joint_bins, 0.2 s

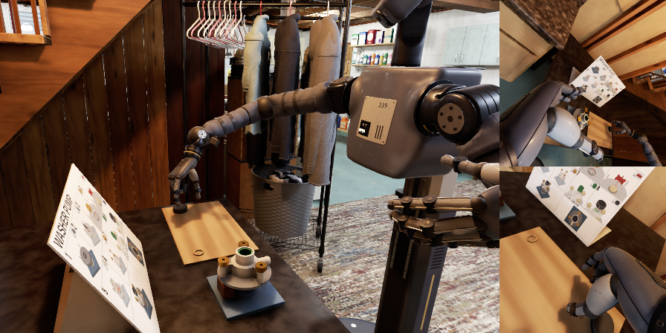R joints 67 58 -85 80 108 -41 -18, 585 -282 864, -14 24 -96, 86 52 0, 44, tips 15 6 124, 15 87 126, 6 43 74, -10 40 66, -22 39 59. L joints -11 40 63 116 -72 94 -112, 353 407 1144, 22 -97 -11, -88 -25 41, 96, tips 15 12 123, 21 -106 124, 4 -106 125, -13 -107 122, -28 -104 102. Torso joints 709. Base. Camera 696 717 1281, -29 -91 -29, -95 30 3

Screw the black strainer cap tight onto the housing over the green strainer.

126 129 131 109 136 122 90 118 128 128 128 128 128 128 128 128 128 128 128 128 128 128 128 128 128 128 128 128 128 128 255 128 128 128 128 128 128 128 128 128 128 128 128 128 128 128 128 128 128 128
